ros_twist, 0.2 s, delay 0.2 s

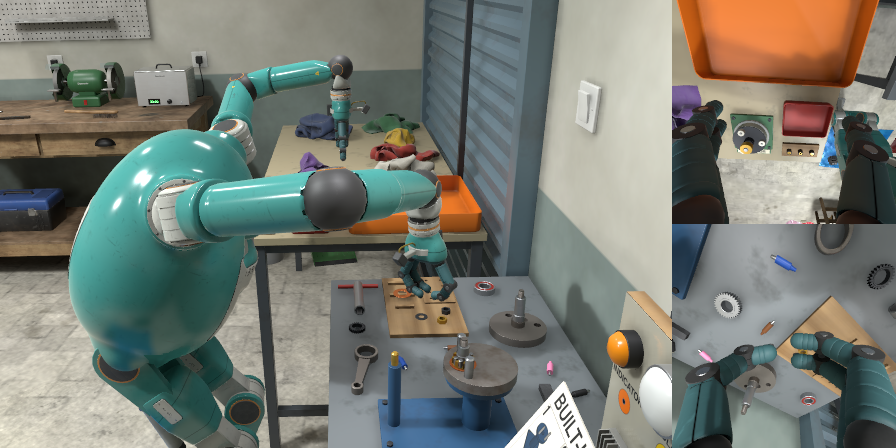R 524 -166 124, 10 2 -99, -67 74 -6, 13, tips 0 -16 130, 12 14 131, -12 14 130. L 362 499 253, 1 0 -100, 0 -100 0, 126, tips 0 75 145, 12 -74 147, -12 -74 147. Base. Camera 344 -1220 726, 0 92 -38, 100 -1 -2

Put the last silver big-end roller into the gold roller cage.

right_twist: {linear: {x: 0.011, y: 0.239, z: -0.069}, angular: {x: -0.07, y: 0.12, z: 0.62}}
right_gripper: {position: 0.013}
right_thumb: {thumb_x: 0.000, thumb_y: 0.000, thumb_z: 0.000}
right_index: {index_x: 0.000, index_y: 0.000, index_z: 0.000}
right_middle: {middle_x: 0.000, middle_y: 0.000, middle_z: 0.000}
left_twist: {linear: {x: 0.000, y: 0.000, z: 0.000}, angular: {x: 0.00, y: 0.00, z: 0.00}}
left_gripper: {position: 0.126}
left_thumb: {thumb_x: 0.000, thumb_y: 0.000, thumb_z: 0.000}
left_index: {index_x: 0.000, index_y: 0.000, index_z: 0.000}
left_middle: {middle_x: 0.000, middle_y: 0.000, middle_z: 0.000}
cmd_vel: {linear: {x: 0.000, y: 0.000}, angular: {z: 0.00}}
